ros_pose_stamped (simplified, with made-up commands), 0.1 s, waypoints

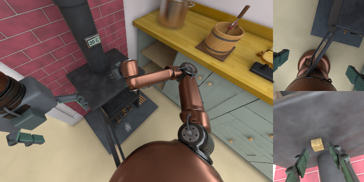R 732 -260 825, 68 -2 -74, 2 100 0, 53. L 507 64 1036, 0 0 -100, 0 -100 0, 138. Camera 287 -47 1380, 37 -35 -86, -69 -73 0
right_pose: {position: {x: 0.7316, y: -0.2598, z: 0.8250}, orientation: {x: 0.011, y: 0.931, z: -0.005, w: 0.364}}
right_gripper: {position: 0.0534}
left_pose: {position: {x: 0.5065, y: 0.0642, z: 1.0356}, orientation: {x: -1.000, y: 0.000, z: 0.000, w: 0.000}}
left_gripper: {position: 0.1380}

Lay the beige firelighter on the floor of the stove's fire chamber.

right_pose: {position: {x: 0.7371, y: -0.2596, z: 0.8144}, orientation: {x: 0.011, y: 0.931, z: -0.005, w: 0.366}}
right_gripper: {position: 0.0223}
left_pose: {position: {x: 0.5065, y: 0.0644, z: 1.0355}, orientation: {x: -1.000, y: 0.000, z: 0.000, w: 0.000}}
